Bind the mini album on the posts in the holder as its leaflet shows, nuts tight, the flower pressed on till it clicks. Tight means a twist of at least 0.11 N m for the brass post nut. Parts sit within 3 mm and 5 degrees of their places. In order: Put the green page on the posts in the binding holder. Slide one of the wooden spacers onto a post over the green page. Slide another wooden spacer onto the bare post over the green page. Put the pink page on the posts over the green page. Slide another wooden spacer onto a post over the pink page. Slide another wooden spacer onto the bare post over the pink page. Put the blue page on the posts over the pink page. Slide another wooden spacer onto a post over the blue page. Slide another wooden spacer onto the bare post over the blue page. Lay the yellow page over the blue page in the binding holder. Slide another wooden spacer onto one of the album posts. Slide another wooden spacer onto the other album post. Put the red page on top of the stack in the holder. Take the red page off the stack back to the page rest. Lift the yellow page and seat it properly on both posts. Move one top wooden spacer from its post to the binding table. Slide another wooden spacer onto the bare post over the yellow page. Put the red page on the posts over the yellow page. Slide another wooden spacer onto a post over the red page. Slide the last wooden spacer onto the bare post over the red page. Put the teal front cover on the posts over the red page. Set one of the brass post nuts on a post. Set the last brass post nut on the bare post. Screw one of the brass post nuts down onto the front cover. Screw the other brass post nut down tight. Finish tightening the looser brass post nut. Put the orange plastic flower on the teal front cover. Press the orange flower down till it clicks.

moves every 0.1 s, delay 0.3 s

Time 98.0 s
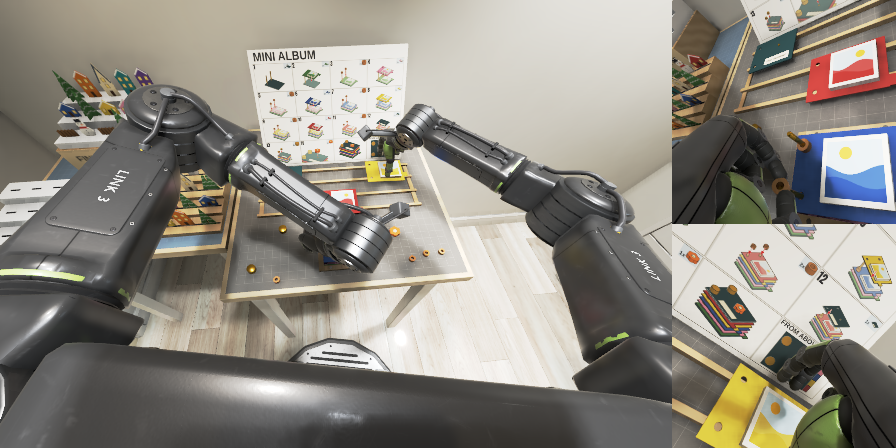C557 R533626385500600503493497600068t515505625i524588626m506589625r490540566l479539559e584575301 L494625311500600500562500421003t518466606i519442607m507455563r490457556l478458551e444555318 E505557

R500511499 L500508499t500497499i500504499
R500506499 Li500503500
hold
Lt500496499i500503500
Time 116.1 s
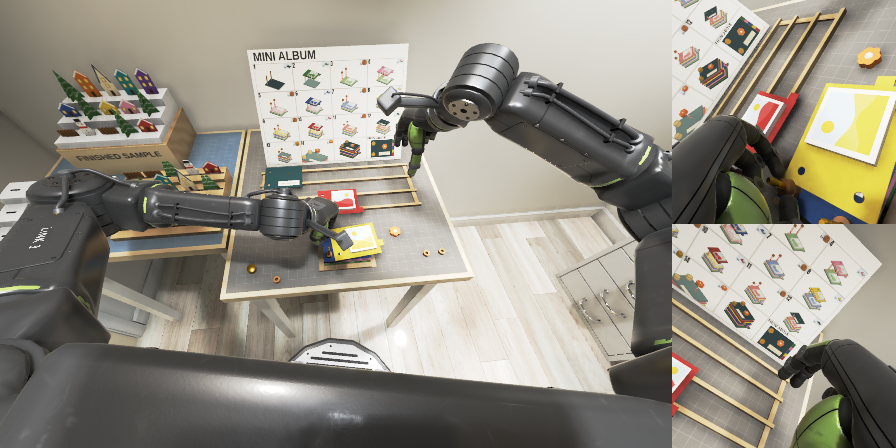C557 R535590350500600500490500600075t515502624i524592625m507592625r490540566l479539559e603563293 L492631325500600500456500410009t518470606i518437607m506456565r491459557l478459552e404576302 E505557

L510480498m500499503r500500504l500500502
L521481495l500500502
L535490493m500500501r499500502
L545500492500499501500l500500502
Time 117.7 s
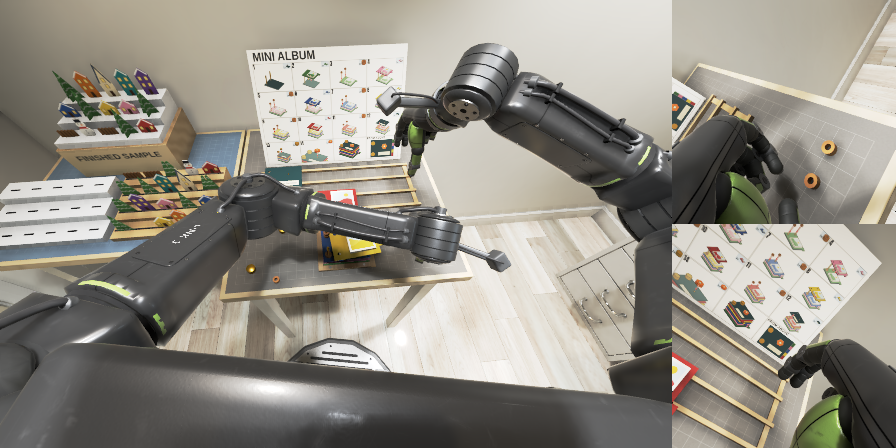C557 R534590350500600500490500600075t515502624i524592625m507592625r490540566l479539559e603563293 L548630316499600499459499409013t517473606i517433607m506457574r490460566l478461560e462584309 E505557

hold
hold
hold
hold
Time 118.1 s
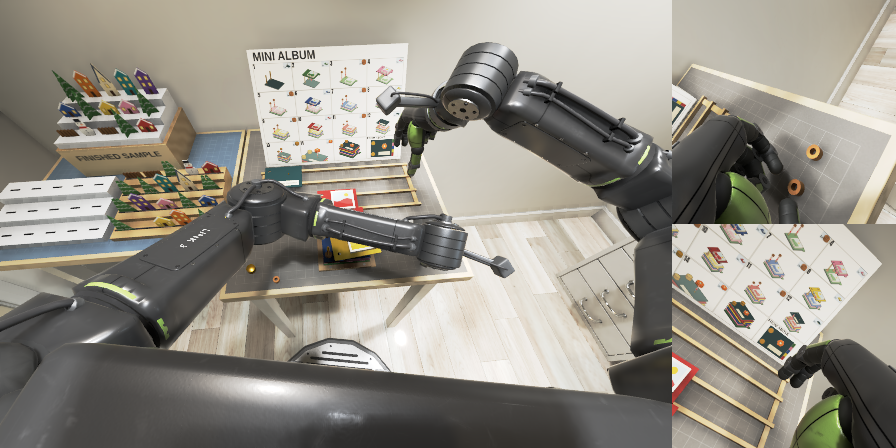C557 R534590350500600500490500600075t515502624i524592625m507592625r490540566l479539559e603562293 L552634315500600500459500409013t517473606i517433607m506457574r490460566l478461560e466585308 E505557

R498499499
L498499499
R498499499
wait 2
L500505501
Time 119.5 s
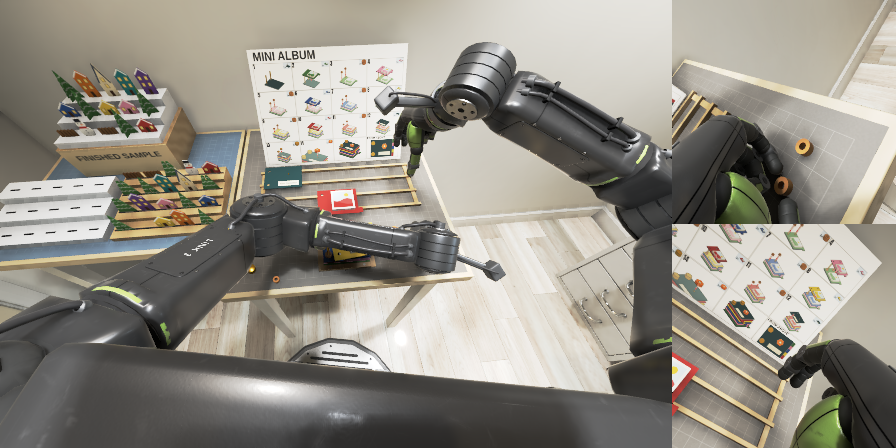C557 R534590350500600500491500600075t515502624i524592625m507592625r490540566l479539559e602562293 L552640316500600500459500409013t517473606i517433607m506457574r490460566l478461560e465591305 E505557

Li501505500
Li501504500
Lt500499500i500504500
Lt500498500i500504500
Lt500497500i500504500
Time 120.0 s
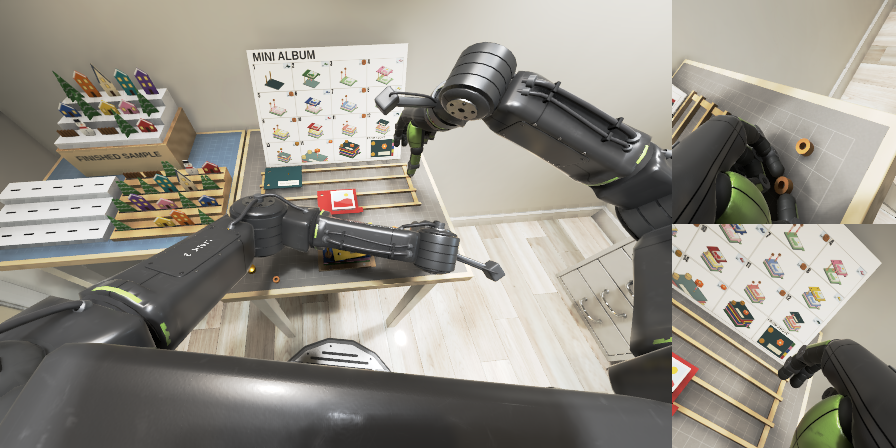C557 R534590350500600500491500600075t515502624i524592625m507592625r490540566l479539559e602562293 L552640316500600500459500409007t517469606i518437607m506457574r490460566l478461560e465591305 E505557

Lt501501500i500501500
Lt501499499i500502499m500500499r500500499l501500499
Lt501496497i501504497m500500497r500500497l501500497
L499499499t501494497i501505497
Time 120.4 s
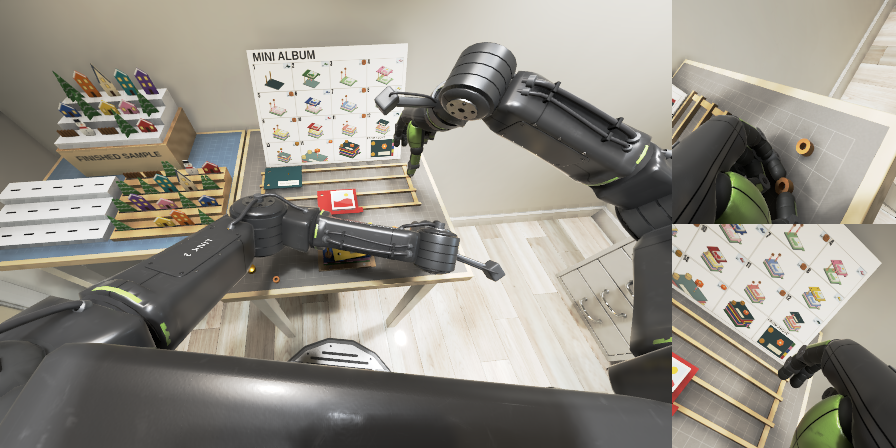C557 R534590350500600500491500600075t515502624i524592625m507592625r490540566l479539559e602562293 L552640316500600500459500409003t517467607i518441608m506457574r490460566l478461560e465591305 E505557

L499495499t500494498i501506498m500500497r500500497l501500497
L498489499m500500497r500500497l501500497
L494484500m500500497r500500497
L486481499501499500500m500500497r500500497l500500498
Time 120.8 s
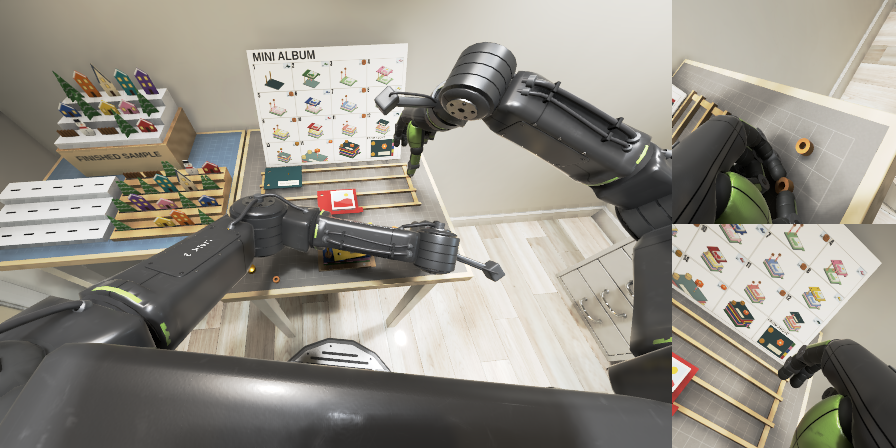C557 R534590350500600500491500600075t515502624i524592625m507592625r490540566l479539559e602562293 L552640316500600500459500409002t518466605i518441607m506457571r490460564l479461557e465591305 E505557

L471482498501498500500m500500497r500500497l500500498
L457484497500498500500
L451485497499497500500m500500497r499499498l500499498e458496509
L450485496499497500500e458494507
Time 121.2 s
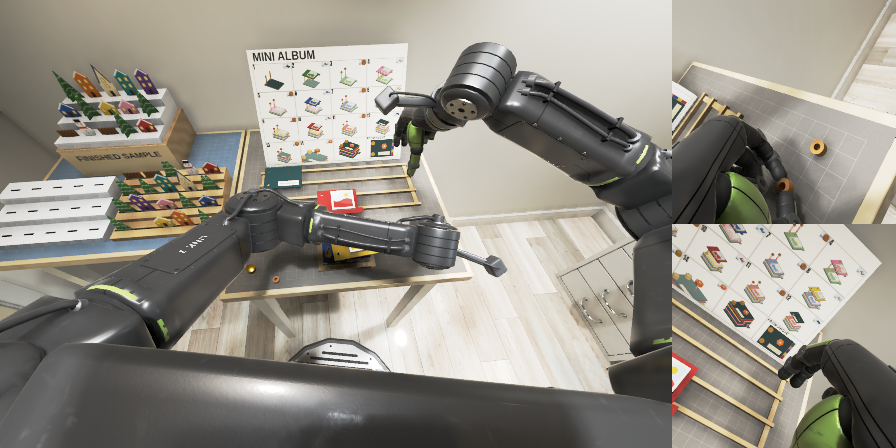C557 R534590350500600500491500600075t515502624i524592625m507592625r490540566l479539559e602562293 L549634316500600500460500408002t517466606i518442608m506457568r491460560l479461554e462589306 E505557

L450485496500498500500e457494503
L451486496500498501500m500499499r500499499l500499499e455494501
L451486497500497501500e456493498
L450486497500497500500e455491495
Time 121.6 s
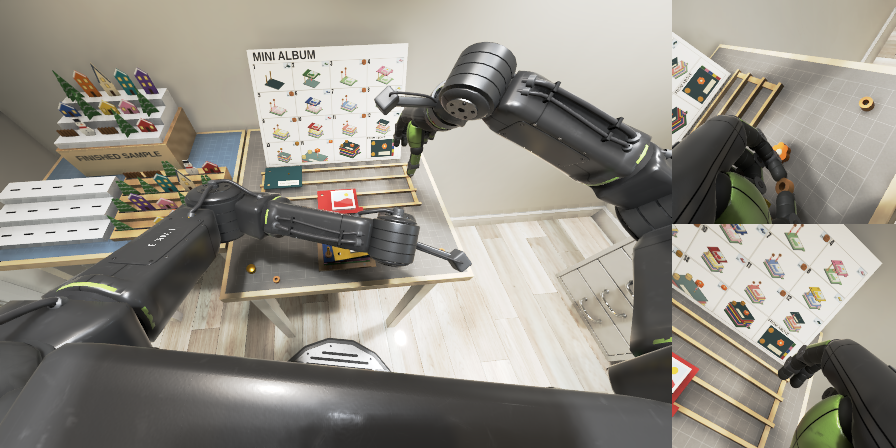C557 R534590350500600500491500600075t515502624i524592625m507592625r490540566l479539559e603562293 L530628315500600500464500407002t517466606i518442608m506457564r490459558l479460552e445588310 E505557

L451486496499497500500m500499499r500499499l500499500
L455488496499497501500
L467493498
L479498499
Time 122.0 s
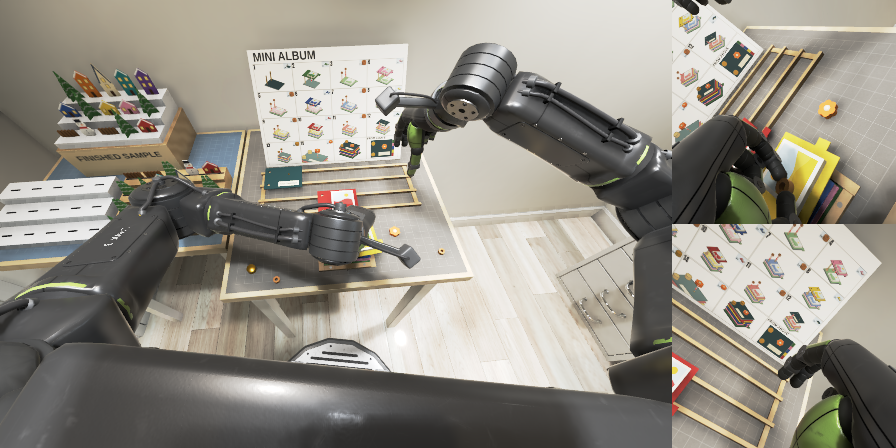C557 R534590350500600500491500600075t515502624i524592625m507592625r490540566l479539559e603562293 L508622313501600501467501406003t517466606i518442608m506456563r490458557l478459551e425585308 E505557

L490500499
hold
hold
hold
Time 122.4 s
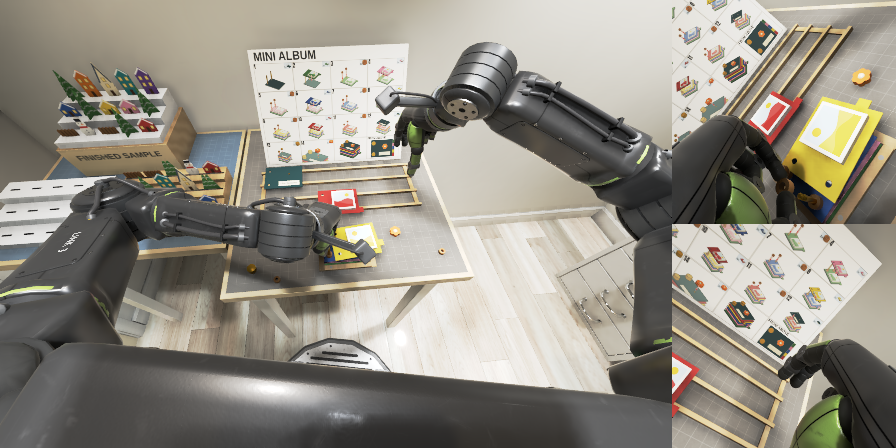C557 R534590350500600500491500600075t515502624i524592625m507592625r490540566l479539559e603562293 L493619312500600500470500405003t517466606i518442608m506455562r490458556l478458551e411582304 E505557

hold
hold
L501500499
hold
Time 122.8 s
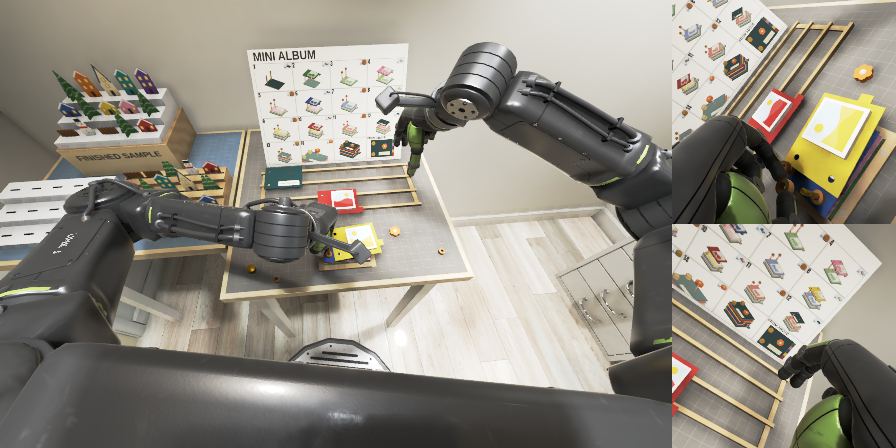C557 R534590350500600500491500600075t515502624i524592625m507592625r490540566l479539559e603562293 L492619312500600500470500405003t517466606i518442608m506455562r490458556l478458551e410582303 E505557

hold
hold
L501503498
L502508497
L502509498
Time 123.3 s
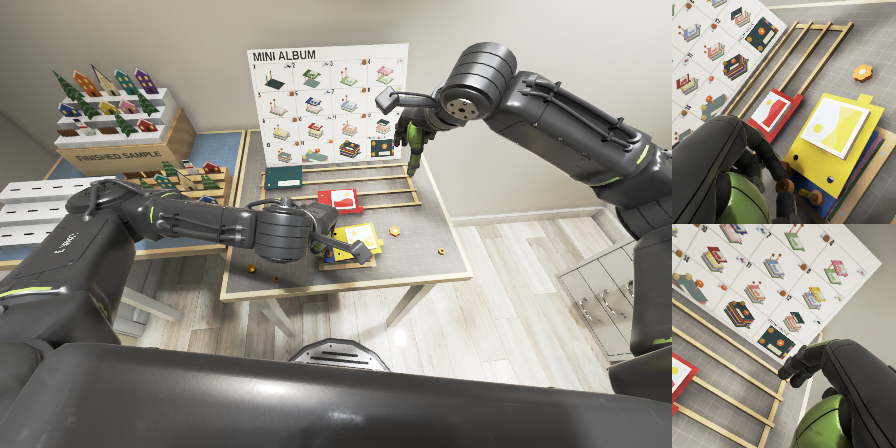C557 R534590350500600500491500600075t515502624i524592625m507592625r490540566l479539559e603562293 L493619312500600500470500405003t517466606i518442608m506455562r490458556l478458551e410583304 E505557

L501507499
L500505499
L499504499
L499504499
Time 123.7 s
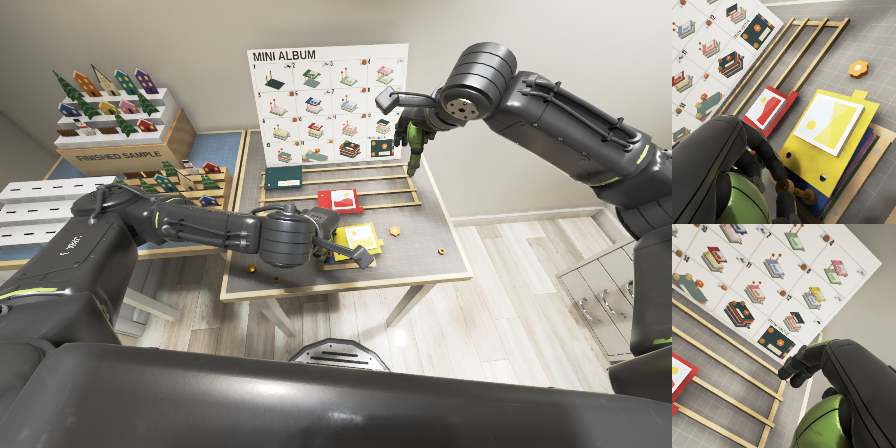C557 R534590350500600500491500600075t515502624i524592625m507592625r490540566l479539559e603562293 L494623312500600500470500405003t517466606i518442608m506455562r490458556l478458551e411584303 E505557

L500505499
L500509499
L500513499e498503497
L499512499
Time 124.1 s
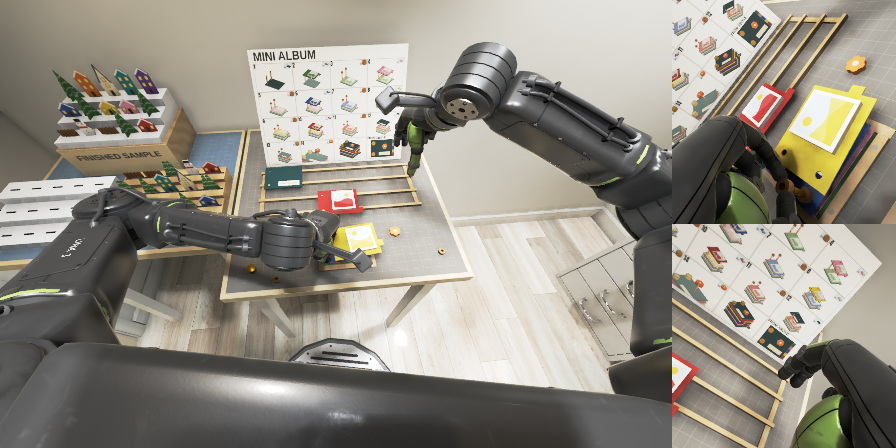C557 R534590350500600500491500600075t515502624i524592625m507592625r490540566l479539559e603562293 L493625312500600500470500405003t517466606i518442608m506455562r490458556l478458551e410586302 E505557

L499509499t501496498i501505497
Lt500499499i500502499
Lt500501500i500499500
L500499499t500504500i500497500
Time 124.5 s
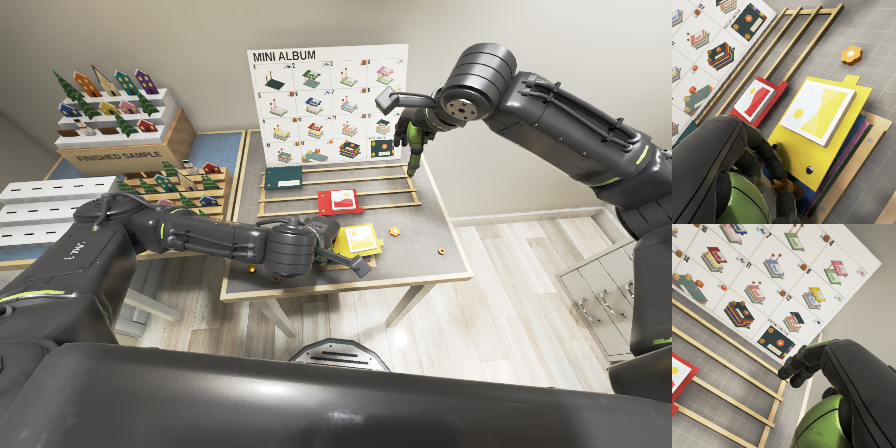C557 R534590350500600500491500600075t515502624i524592625m507592625r490540566l479539559e603562293 L494630312500600500470500405003t517466606i518442608m506455562r490458556l478458551e410587301 E505557

Lt500505500i500496500
Lt500503500
Li499497500m500501504r500500503l500501503
Lt500499500m500502507r500501504
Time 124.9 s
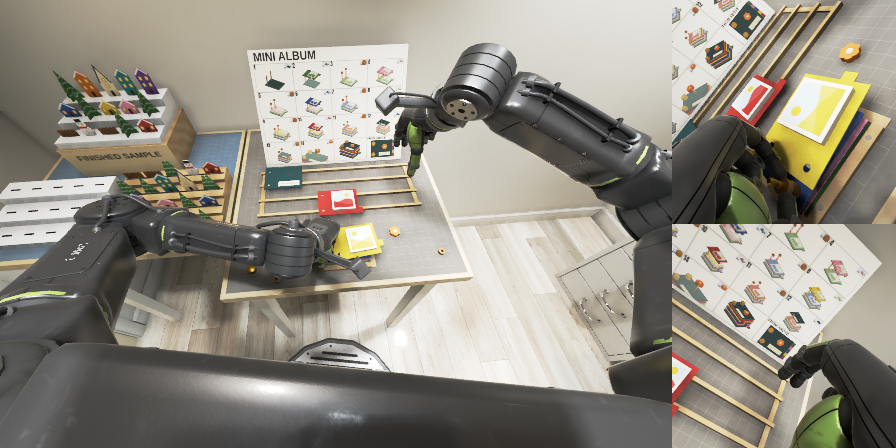C557 R534590350500600500491500600075t515502624i524592625m507592625r490540566l479539559e603563293 L493631312500600500470500405005t517468606i518440608m506455562r490458556l478458551e410588300 E505557

L500497499m500501508r500503504l501502506
L500490499m500500506r500501505
L498483500m500500505r500501504l500500503
L490477505500503500500m500500502r500499503l500500502
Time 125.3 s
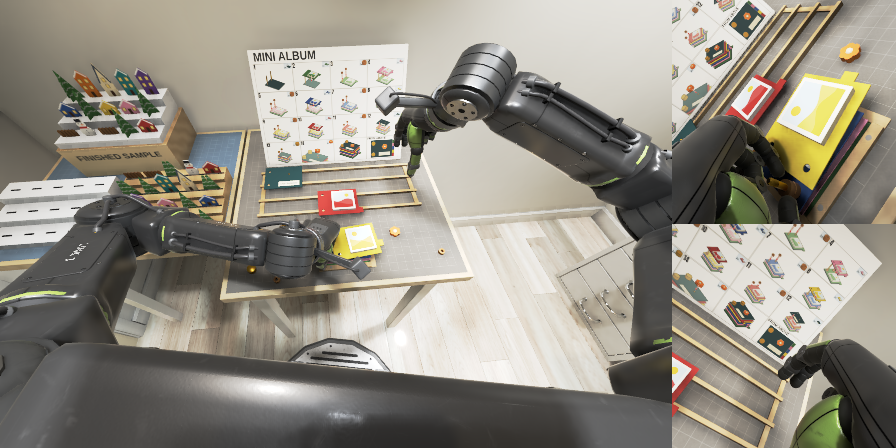C557 R534590350500600500491500600075t515502624i524592625m507592625r490540566l479539559e603563293 L494631312500600500470500405009t517470606i518436608m506457568r490459560l478459554e410588300 E505557

L479475512500506500500m500500502r500500502
R499499499 L467481519500509500500r500500502
L458488524500512500500l500500501e446470470
L454490526500513500500e448468464
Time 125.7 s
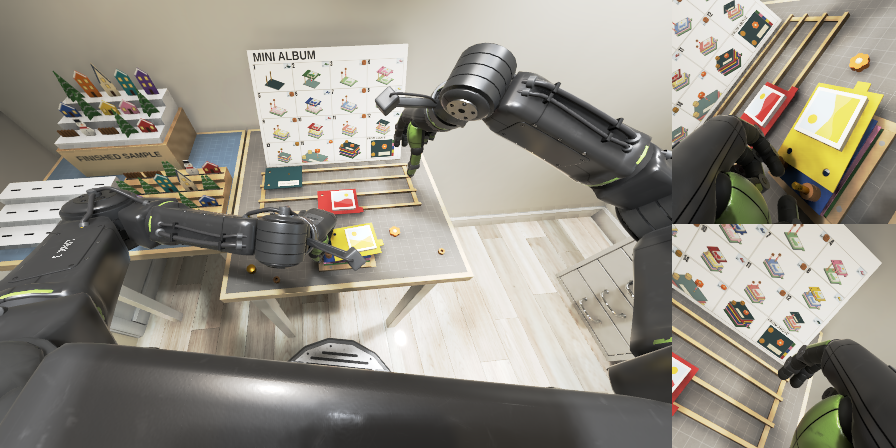C557 R534590350500600500491500600075t515502624i524592625m507592625r490540566l479539559e603563293 L492625313500600500468500405009t517470606i518436608m506457573r490460564l478460558e407584301 E505557

L454490526500512499500e455471461
L456490526501512499500e465475463
L459491524501511500500
L468493518500509500500
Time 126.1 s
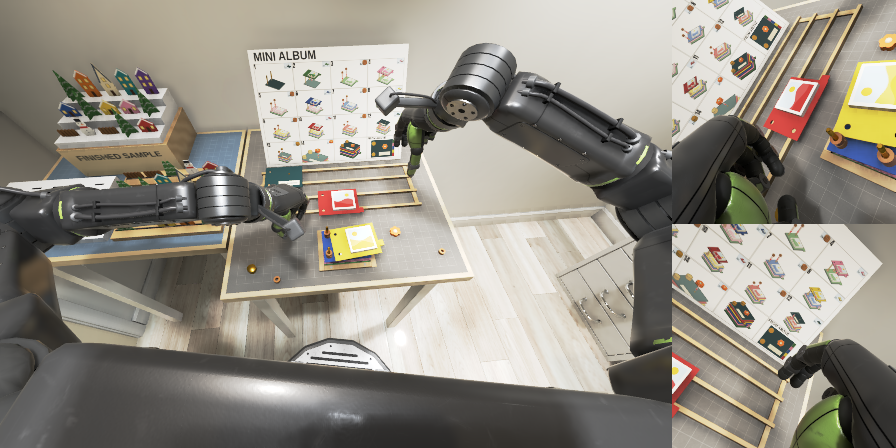C557 R534590350500600500491500600075t515502624i524592625m507592625r490540566l479539559e603563293 L475618323499600500453499412009t517470606i518436608m506457574r490460566l478461559e387571289 E505557

L480495512500506500500
L491497506
L498498501
hold
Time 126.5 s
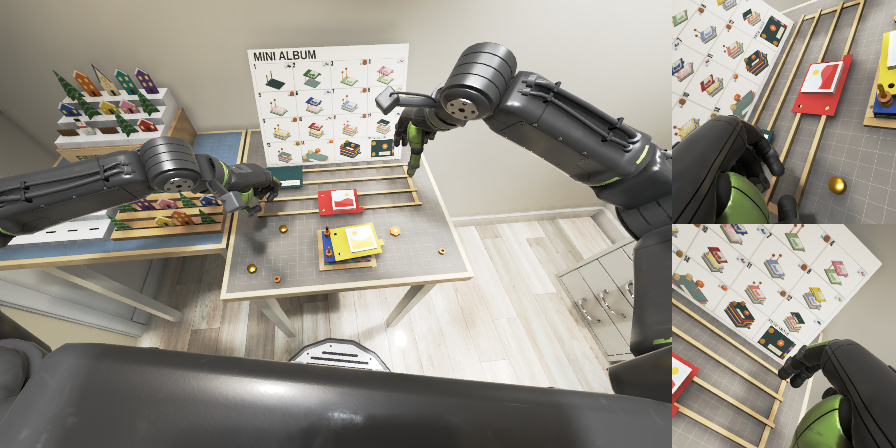C557 R534590351500600500491500600075t515502624i524592625m507592625r490540566l479539559e603562293 L456615334500600500438500421009t517470606i518436608m506457574r490460566l478461559e376563276 E505557

hold
hold
hold
R502499499 L501500498
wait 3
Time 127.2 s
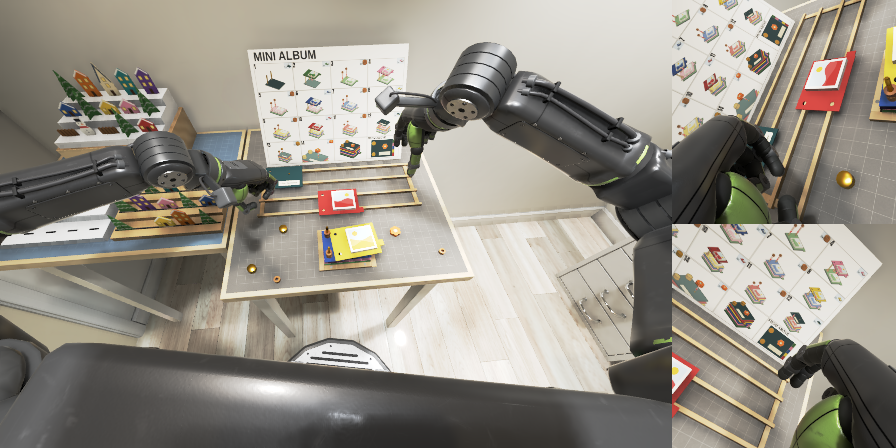C557 R534590351500600500491500600075t515502624i524592625m507592625r490540566l479539559e603562293 L455614335500600500438500422009t517470606i518436608m506457574r490460566l478461559e375562274 E505557

R495504500t500504500i500498500m500499500r500500499
R487511501t500508500i500496500m500496500r500500498l500500499
R476520502501499500500t500503500i500498500m500499500r499500500l500500501
R467527503t500499500i500499500m500498500r500500501l500500501
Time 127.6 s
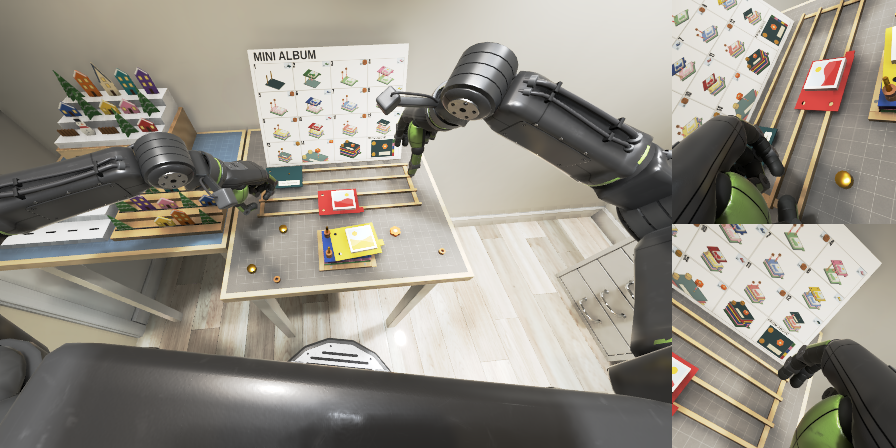C557 R535590351500600500491500600075t515502624i524592625m507592625r490540566l479539559e603562293 L455615334500600500438500422009t517470606i518436608m506457574r490460566l478461559e375562274 E505557

R463531503501500500500
R463532504502500501500
R462533504e470516511
R463533504e468515510
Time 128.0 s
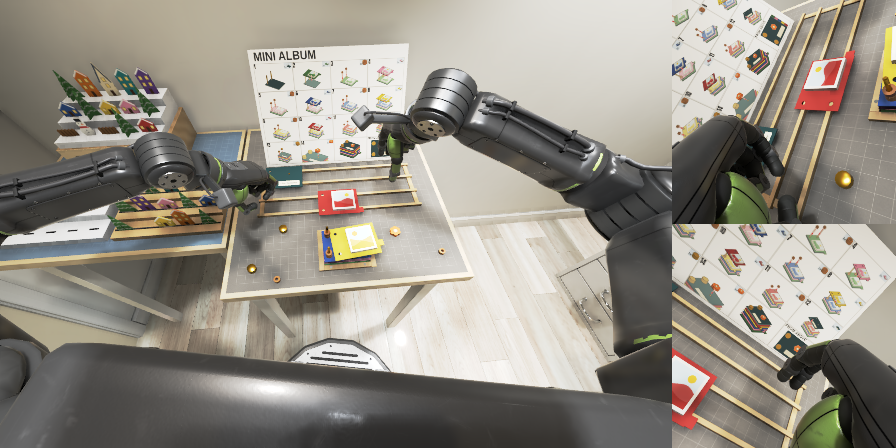C557 R525598352500600500490500599068t515507624i524589625m506590625r490540566l479539560e596567297 L455615334500600500438500422009t517470606i518436608m506457574r490460566l478461559e375562274 E505557

R465532504502500500500e468516508
R469532502
R480526501
R492519500 L502498499
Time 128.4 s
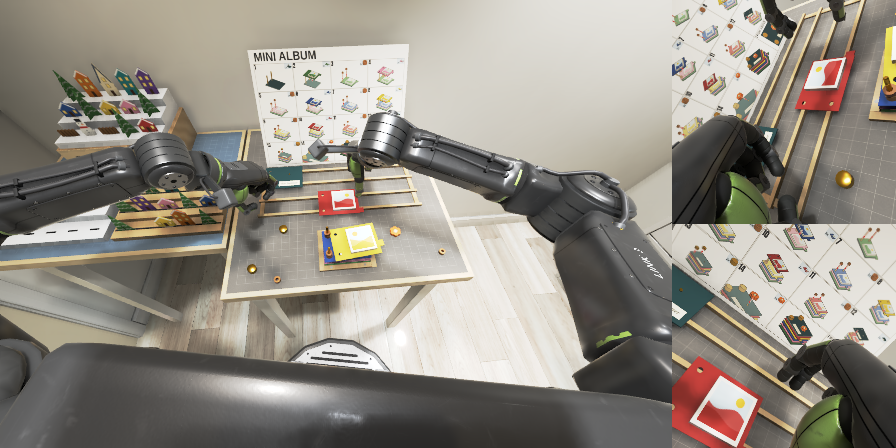C557 R510612354500600501490499599069t515505624i524589625m506589625r490540566l479539560e582575302 L455615334500600500438500422009t517470606i518436608m506457574r490460566l478461559e375562274 E505557

R499509499
hold
hold
hold
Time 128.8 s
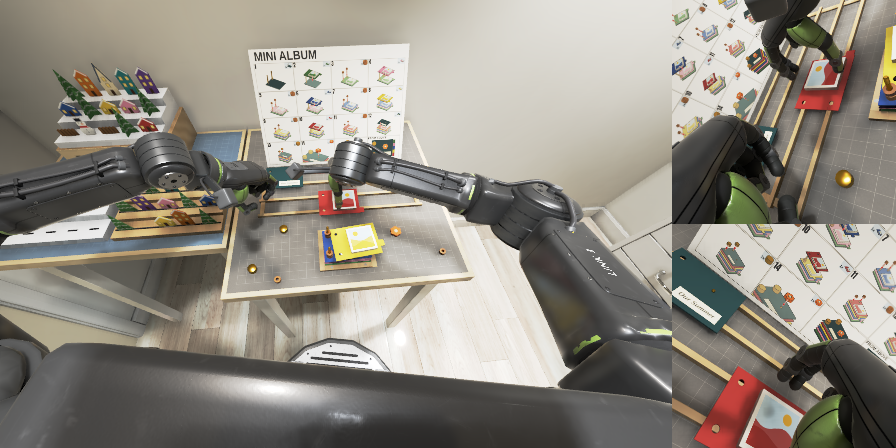C557 R498625355500600502490498599069t515505624i524589625m506589625r490540566l479539560e574581303 L455615334500600500438500422009t517470606i518436608m506457574r490460566l478461559e375562274 E505557

R501506499
R501513500
R501514500
R501512499
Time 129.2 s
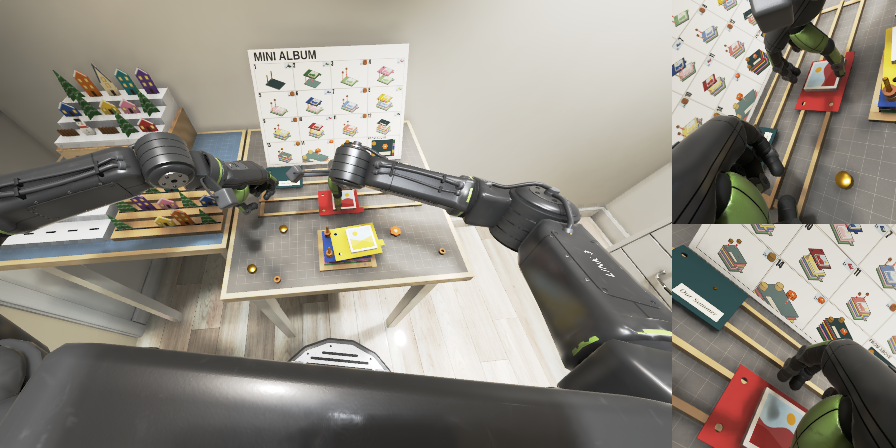C557 R498626355500600503490497599069t515505624i524589625m506589625r490540566l479539560e574581303 L455615334500600500438500422009t517470606i518436608m506457574r490460566l478461559e375562275 E505557

R501506498
R501501498
hold
Rt500505500i500495500m500495500
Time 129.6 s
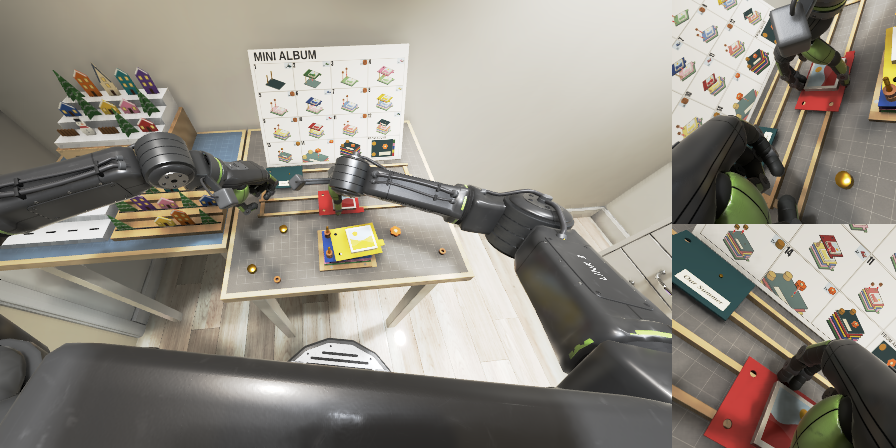C557 R498632355500600503490497599069t515505624i524589625m506588625r490540566l479539560e573584302 L455615334500600500438500422009t517470606i518436608m506457574r490460566l478461559e375562275 E505557

hold
Rt500505500i500495500
Rt500502500i500499500m500499500
Rt500507500i500497500m500498500r500500498l500500498
Rt501511500i500495500m500496500r500500497l501500497
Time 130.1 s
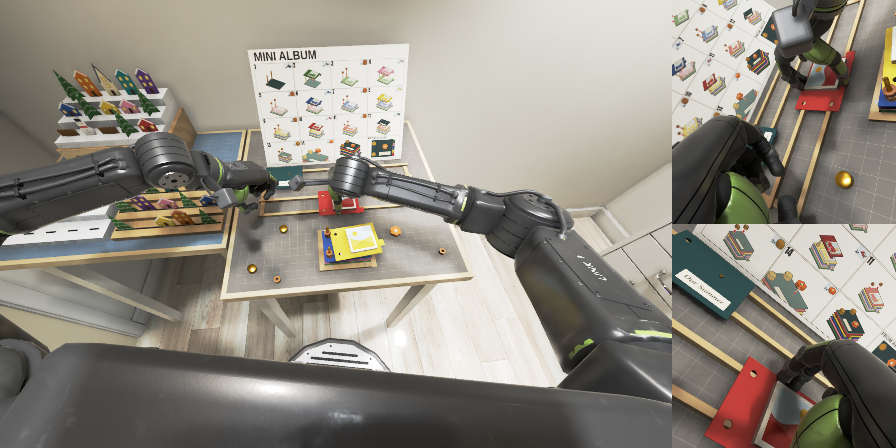C557 R498632355500600503490497599063t515508624i524586625m506586625r490540566l479539560e573585301 L455615334500600500438500422009t517470606i518436608m506457574r490460566l478461559e375562275 E505557

R501500499t501512500m500495500r500500497
R501496499t501513500i499493500m500494500r500500497l501501497
R501491499r500500497
R502482496r500500497l500500498
R504476490r500500497l500500498e507488503
R506474476501500501500e513490500
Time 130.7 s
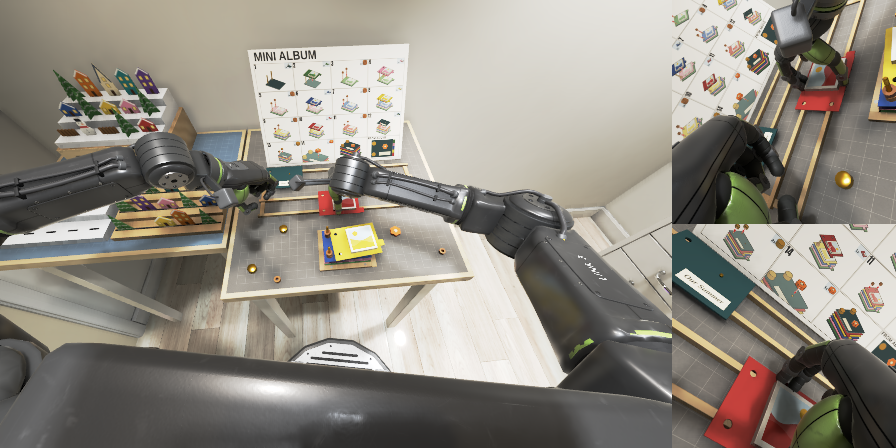C557 R498632355500600503490497599062t515509625i524585625m507586625r490540563l479539557e573584302 L455615334500600500438500422009t517470606i518436608m506457574r490460566l478461559e375562275 E505557

R508476462501499501500i500494500r500501497l500501498e517494497
R509480455e516498495
R508485452e512500495
R507489451r499501499l500501498e508502496
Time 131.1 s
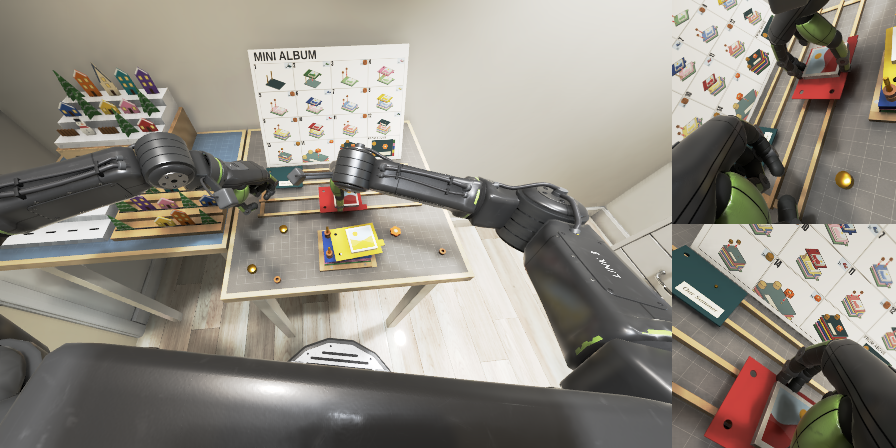C557 R499624352500600503490497599062t515508625i523585625m507585625r491540560l479540554e577581302 L455615334500600500438500422009t517470606i518436608m506457574r490460566l478461559e375562274 E505557

R507492454500500500500e505504496
R505500468
R503506482r500501499
R501506491
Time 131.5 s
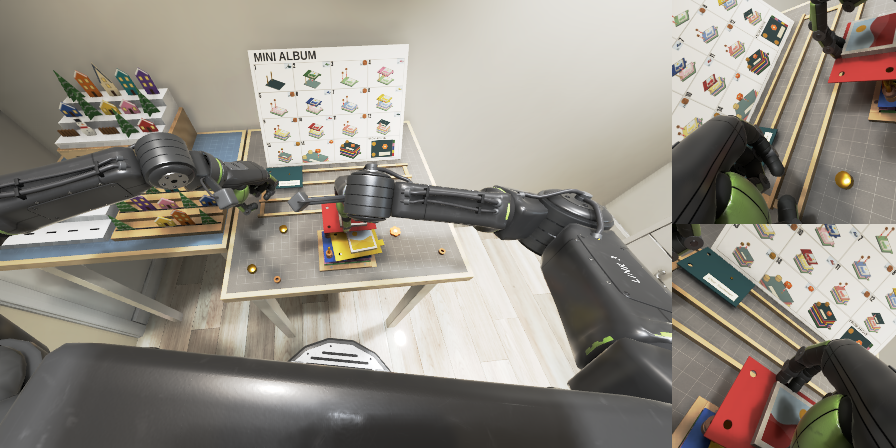C557 R503616330498600505489495599062t515509625i524585625m507585625r490541557l479541552e583581300 L455615334500600500438500422009t517470606i518436608m506457574r490460566l478461559e375562275 E505557

hold
hold
hold
R502497500
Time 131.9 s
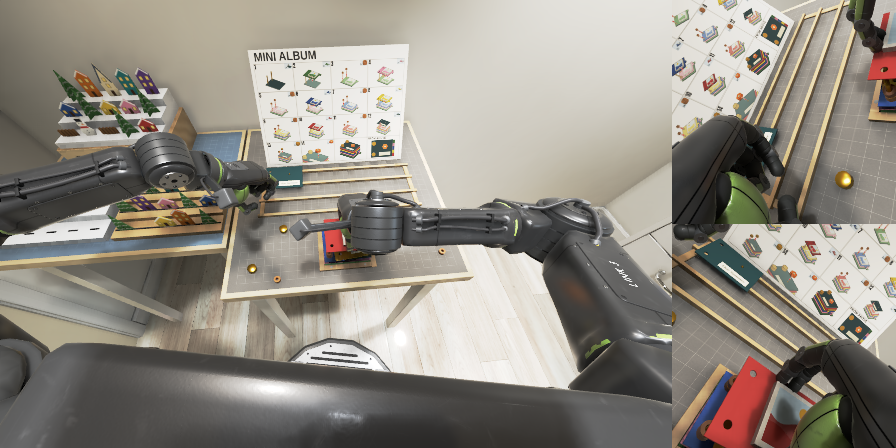C557 R505618321498600505489495599062t515509625i524585625m507585625r490542556l478541551e584583299 L455615334500600500438500422009t517470606i518436608m506457574r490460566l478461559e375562275 E505557

R504496500500500499500
R508495500499500499500
R512496500499500498500
R511497499499500498500
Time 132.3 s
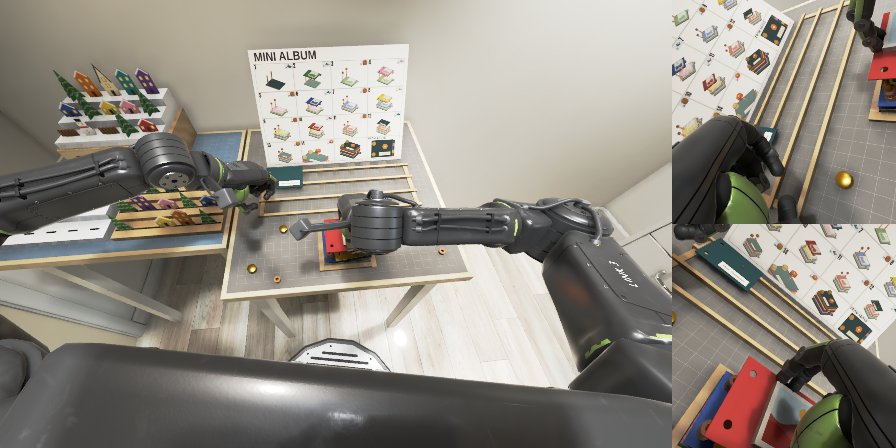C557 R505618321499600504489495599062t515509625i524585625m507585625r490542556l478541551e584583299 L455615334500600500438500422009t517470606i518436608m506457574r490460566l478461559e375562275 E505557

R508498499
R505499499
hold
hold
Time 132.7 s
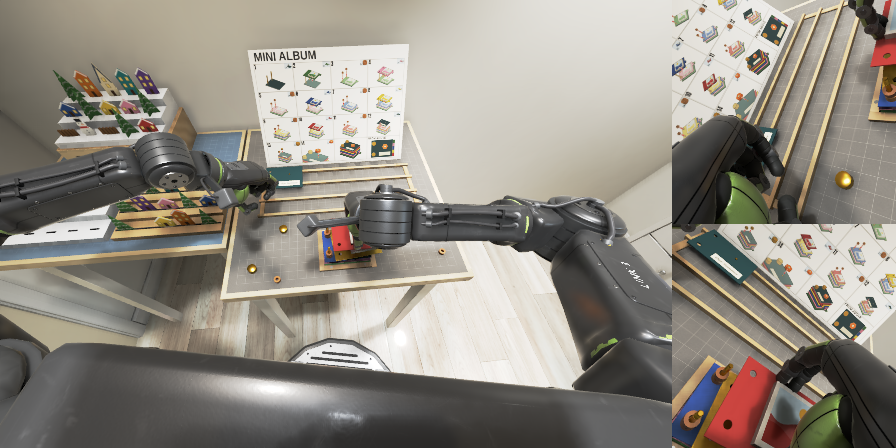C557 R509616321501600503489497599062t515509625i524585625m507585625r490542556l478541551e586582298 L455615334500600500438500422009t517470606i518436608m506457574r490460566l478461559e375562275 E505557

hold
R494500499
R488501498
R486501498500501499500
R488501498
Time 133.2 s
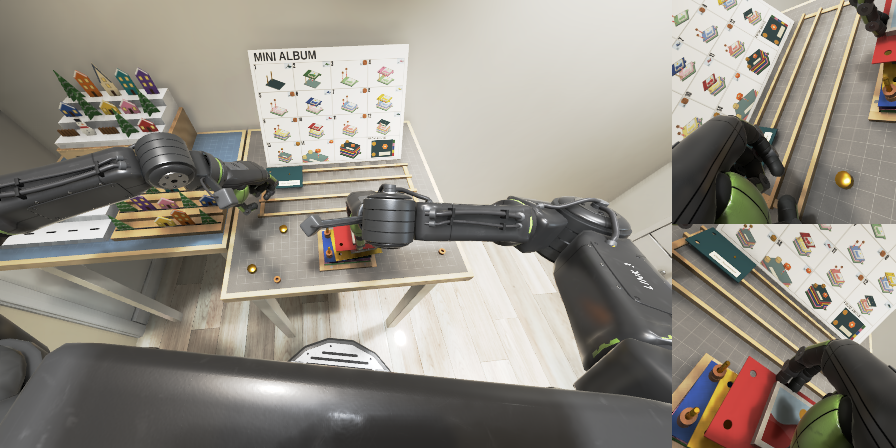C557 R510616321501600503489497599062t515509625i524585625m507585625r490542556l478541551e588581297 L455615334500600500438500422009t517470606i518436608m506457574r490460566l478461559e375562275 E505557

R493501498500500500500
R498501498
R500500499
hold
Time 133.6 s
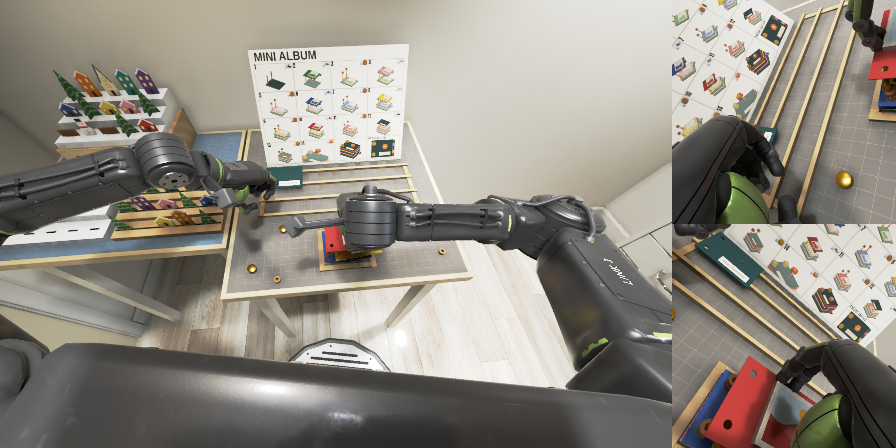C557 R504617321502600503490498599062t515509625i524585625m507585625r490542556l478541551e581583300 L455615334500600500438500422009t517470606i518436608m506457574r490460566l478461559e375562275 E505557

hold
hold
R501500499501500501500
R501501499
R501502499
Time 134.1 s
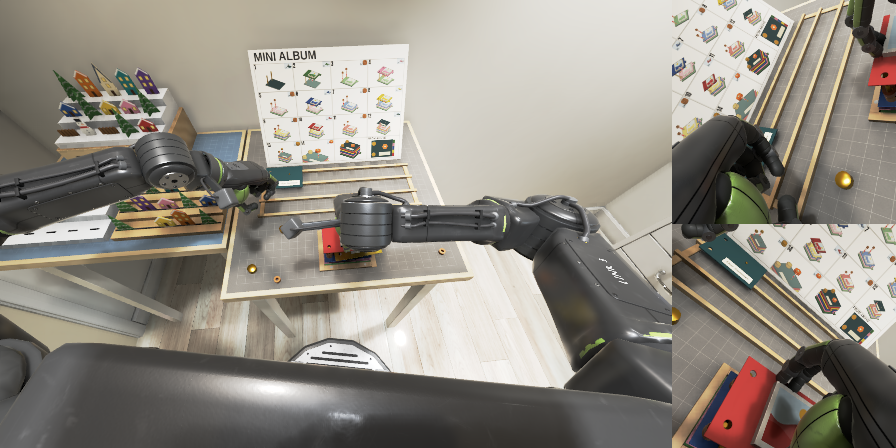C557 R503618320502600502490498599062t515509625i524585625m507585625r490542556l478541551e580583300 L455615334500600500438500422009t517470606i518436608m506457574r490460566l478461559e375562275 E505557

R501502499
R501501499
R501500499
Re501497501
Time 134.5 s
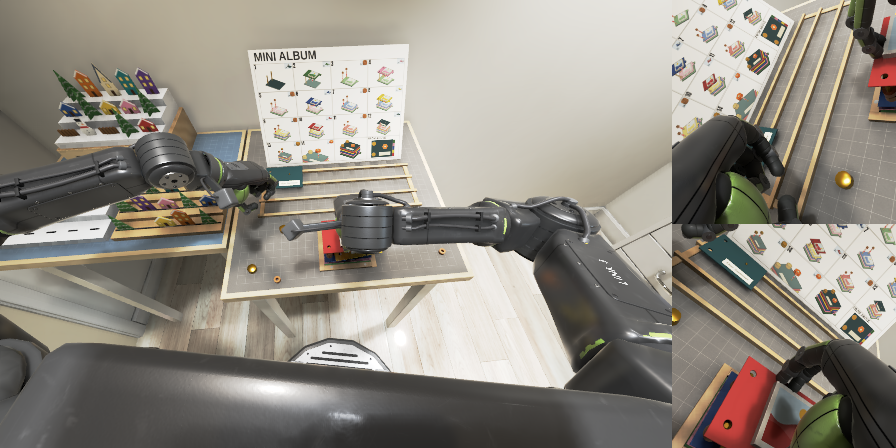C557 R503619320501600503490497599062t515509625i524585625m507585625r490542556l478541551e581584300 L455615334500600500438500422009t517470606i518436608m506457574r490460566l478461559e375562275 E505557

hold
R500499499
R500500499499499501500
R502506499498500505500
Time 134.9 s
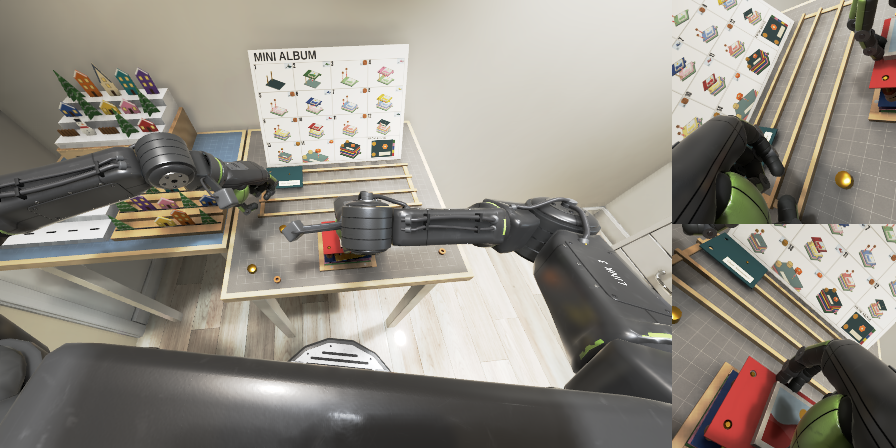C557 R503619320501600503490497599062t515509625i524585625m507585625r490542556l478541551e581584299 L455615334500600500438500422009t517470606i518436608m506457574r490460566l478461559e375562275 E505557

R504512499497500509500
R503511498498500507500
R501507499t501510499i499495500m499496499r500501500
Rt500503500i500498500m500498500
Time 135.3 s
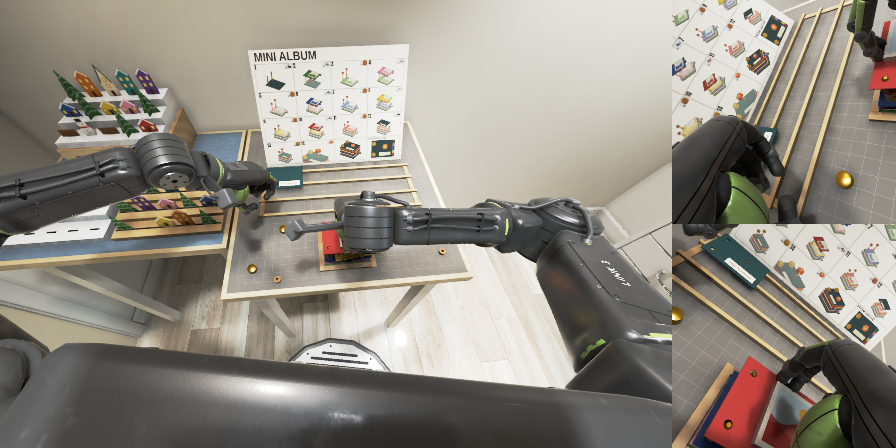C557 R503621320498600502490498599062t515509625i524585625m507585625r490542556l478541551e583584298 L455615334500600500438500422009t517470606i518436608m506457574r490460566l478461559e375562275 E505557

R500501499t500499500i500501500m500501500r500499500
Rt500497500i500503500m501504501r500499500
Rt500495500i500506500m500506500
hold
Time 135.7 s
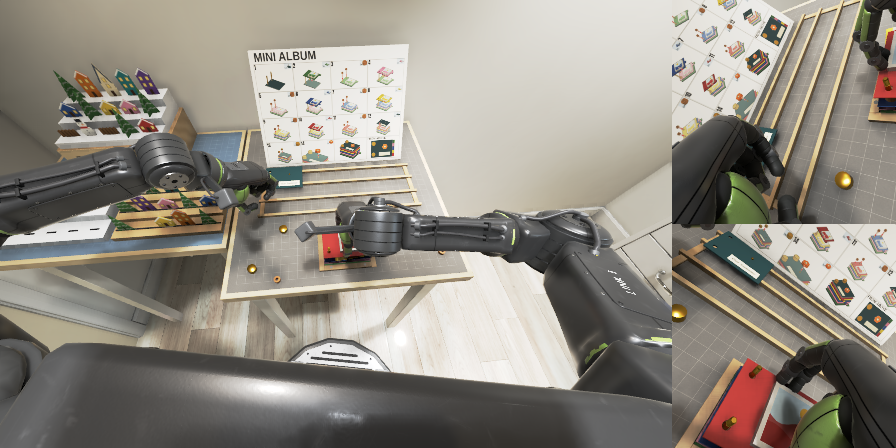C557 R503624320492600500490499599062t515508625i524585625m506585625r490542556l478541551e586587296 L455615334500600500438500422009t517470606i518436608m506457574r490460566l478461559e375562275 E505557

hold
Rm500504501
R501499499
R501492499m501503501
